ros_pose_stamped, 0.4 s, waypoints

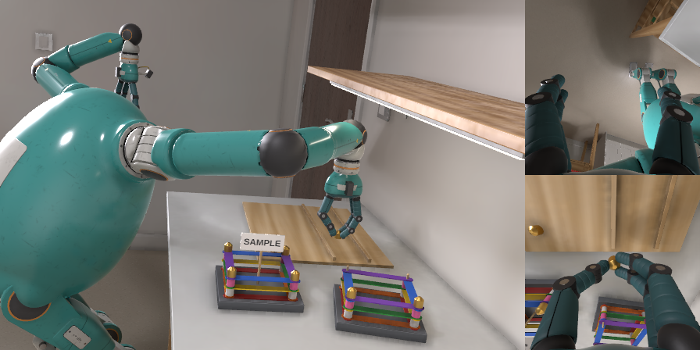R 476 -429 88, 2 -1 -100, 91 -42 2, 6, tips 0 -12 144, 12 12 146, -12 10 146. L 264 390 236, 0 -1 -100, 0 -100 1, 126, tips 0 75 145, 12 -74 147, -12 -74 147. Base. Camera -450 -1351 537, 58 78 -25, 82 -57 11
right_pose: {position: {x: 0.4761, y: -0.4288, z: 0.0876}, orientation: {x: 0.841, y: 0.541, z: 0.005, w: 0.008}}
right_gripper: {position: 0.0062}
right_thumb: {thumb_x: 0.0000, thumb_y: -0.0122, thumb_z: 0.1444}
right_index: {index_x: 0.0115, index_y: 0.0120, index_z: 0.1460}
right_middle: {middle_x: -0.0115, middle_y: 0.0103, middle_z: 0.1459}
left_pose: {position: {x: 0.2644, y: 0.3897, z: 0.2358}, orientation: {x: 1.000, y: -0.001, z: -0.001, w: 0.006}}
left_gripper: {position: 0.1261}
left_thumb: {thumb_x: 0.0000, thumb_y: 0.0751, thumb_z: 0.1454}
left_index: {index_x: 0.0115, index_y: -0.0740, index_z: 0.1466}
left_middle: {middle_x: -0.0115, middle_y: -0.0740, middle_z: 0.1466}
base: {forward: 0.0000, left: 0.0000, turn_left: 0.000}

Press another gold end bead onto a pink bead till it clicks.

right_pose: {position: {x: 0.4680, y: -0.5780, z: 0.1053}, orientation: {x: 0.843, y: 0.538, z: 0.006, w: 0.015}}
right_gripper: {position: 0.0000}
right_thumb: {thumb_x: 0.0000, thumb_y: 0.0001, thumb_z: 0.1392}
right_index: {index_x: 0.0115, index_y: 0.0021, index_z: 0.1420}
right_middle: {middle_x: -0.0115, middle_y: 0.0011, middle_z: 0.1414}
left_pose: {position: {x: 0.2645, y: 0.3900, z: 0.2359}, orientation: {x: 1.000, y: -0.001, z: -0.001, w: 0.005}}
base: {forward: 0.0001, left: 0.0002, turn_left: 0.000}
